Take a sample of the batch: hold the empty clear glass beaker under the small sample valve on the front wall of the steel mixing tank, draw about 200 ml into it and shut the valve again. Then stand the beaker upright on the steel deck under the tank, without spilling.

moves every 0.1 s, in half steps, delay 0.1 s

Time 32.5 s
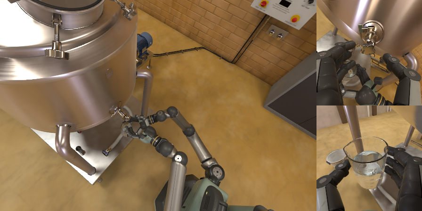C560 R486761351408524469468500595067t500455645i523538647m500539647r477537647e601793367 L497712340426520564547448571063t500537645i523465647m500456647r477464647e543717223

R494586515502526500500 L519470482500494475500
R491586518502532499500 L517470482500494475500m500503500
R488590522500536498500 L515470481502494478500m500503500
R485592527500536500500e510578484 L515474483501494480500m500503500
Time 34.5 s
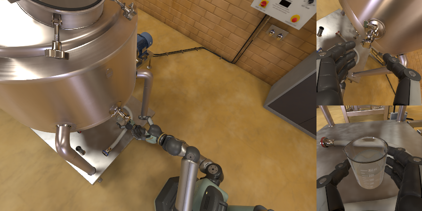C560 R464854409421527555557500582067t500455645i523538647m500539647r477537647e596840348 L503703335431542560524436573056t500537645i523465647m500464647r477464647e558718234

R492554508
R496542501
R498530500
R498518500
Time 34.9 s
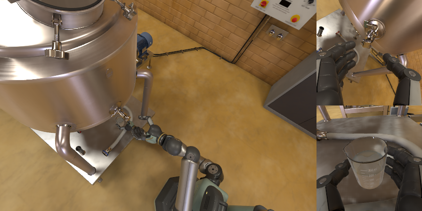C560 R463864410421526555557500582067t500455645i523538647m500539647r477537647e593841345 L503703335431542560524436573056t500537645i523465647m500464647r477464647e558718234

R498510500
R500502500
hold
R500496498
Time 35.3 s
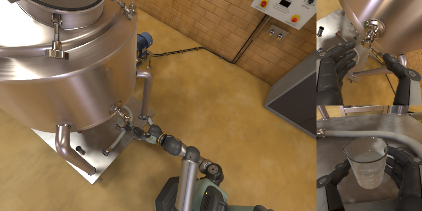C560 R463866410421526555557500582067t500455645i523538647m500539647r477537647e592841345 L503703335431542560524436573056t500537645i523465647m500464647r477464647e558718234

hold
hold
R500498498
R500500498
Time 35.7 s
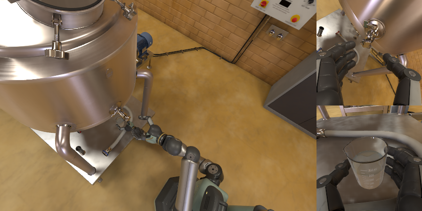C560 R463866410421526555557500582067t500455645i523538647m500539647r477537647e592841344 L503703335431542560524436573056t500537645i523465647m500464647r477464647e558718234

R500502500
R500502500
R500502498
R502504499
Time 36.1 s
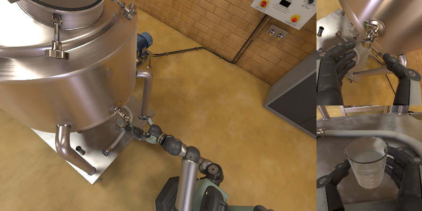C560 R462867410420526555557500582067t500455645i523538647m500539647r477537647e592841344 L503703335431542560524436573056t500537645i523465647m500464647r477464647e558718234

R500496498
hold
hold
hold
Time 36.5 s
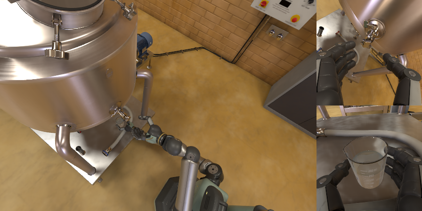C560 R462867410421526555557500582067t500455645i523538647m500539647r477537647e592842344 L503703335431542560524436573056t500537645i523465647m500464647r477464647e558718234

hold
hold
R502498500t500515499i500491499m500491499r500491498
Rt500506500i500496500m500496500r500496500
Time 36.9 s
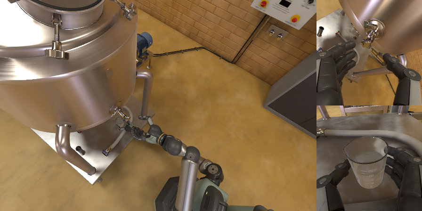C560 R462867410420526555557500582067t500455645i523538647m500539647r477537647e592842344 L503703335431542560524436573056t500537645i523465647m500464647r477464647e558718234

Rt500499500i500501500m500501500r500501500
hold
R500496498i500501500m500501500r500501500
Rt500499500i500501500m500501500r500501500
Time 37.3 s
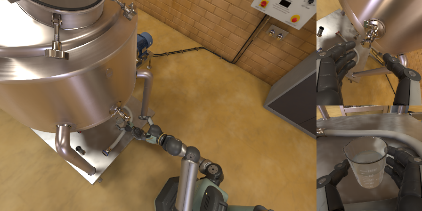C560 R463867410421526555557500582070t500452645i523539647m500540647r477539647e592842344 L503703335431542560524436573056t500537645i523465647m500464647r477464647e558718234

Rt500498500i500503500m500503500r500503500
Rt500494500i500507500m500507500r500507500
Rt500492500i500510500m500509500r500511500
Rt500495500
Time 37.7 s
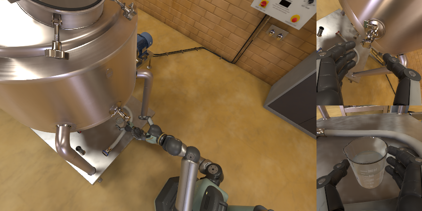C560 R463867410421526555557500582078t500449645i523544647m500545647r477543647e592842344 L503703335431542560524436573056t500537645i523465647m500464647r477464647e558718234

Rt500499500
Rt500502500
hold
R513490491t500498500i500504500m500504500r500504500
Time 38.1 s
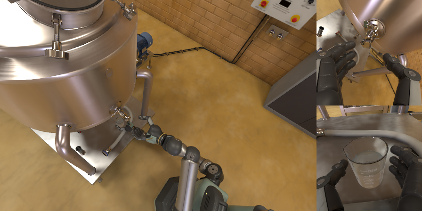C560 R463867410421526555557500582085t500447645i523550647m500550647r477550647e592842344 L503703335431542560524436573056t500537645i523465647m500464647r477464647e558718234

R528480480t500494500i500507500m500507500r500507500
R548470467t500492500i500509500m500509500r500509500
R563460456
R575454449e592532521
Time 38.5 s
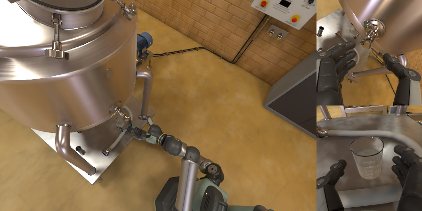C560 R470863405421526555557500582098t500442645i523557647m500557647r477558647e601847346 L503703335431542560524436573056t500537645i523465647m500464647r477464647e558718234

R578450445502500500500e588522520
R566458451e571516514
R551466461e553510509
R530480479
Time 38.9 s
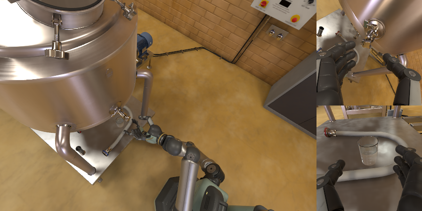C560 R487853393421526555557500582102t500440645i523559647m500559647r477560647e622853351 L503703335431542560524436573056t500537645i523465647m500464647r477464647e558718235

hold
R500496498
hold
hold
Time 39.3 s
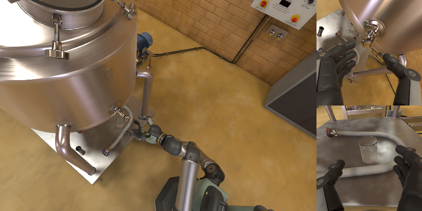C560 R489852392421526555557500582102t500440645i523559647m500559647r477560647e623853351 L503703335431542560524436573056t500537645i523465647m500464647r477464647e558718235

hold
hold
R498498501
hold
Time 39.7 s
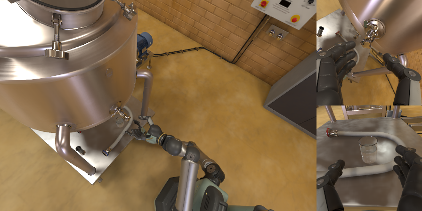C560 R488852392420526555557500582102t500439645i523559647m500559647r477560647e623853351 L503703335431542560524436573056t500537645i523465647m500464647r477464647e558718235

hold
hold
hold
hold
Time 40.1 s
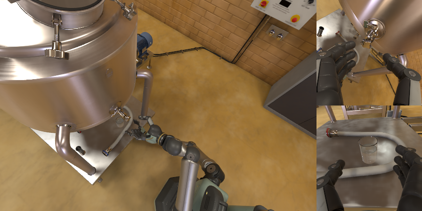C560 R488852393420526555557500582102t500439645i523559647m500559647r477560647e623853351 L503703335431542560524436573056t500537645i523465647m500464647r477464647e558718235

hold
hold
hold
hold
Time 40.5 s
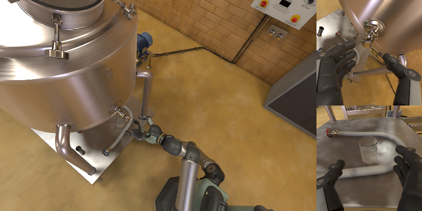C560 R488852393420526555557500582102t500439645i523559647m500559647r477560647e623853351 L503703335431542560524436573056t500537645i523465647m500464647r477464647e558718235

hold
hold
hold
hold
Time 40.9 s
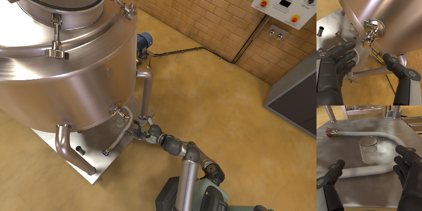C560 R488852393420526555557500582102t500439645i523559647m500559647r477560647e623853351 L503703335431542560524436573056t500537645i523465647m500464647r477464647e558718235

hold
hold
hold
hold
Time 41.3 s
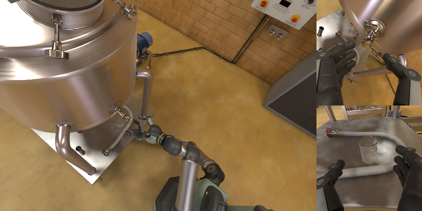C560 R488852393420526555557500582102t500439645i523559647m500559647r477560647e623853351 L503703335431542560524436573056t500537645i523465647m500464647r477464647e558718235

done
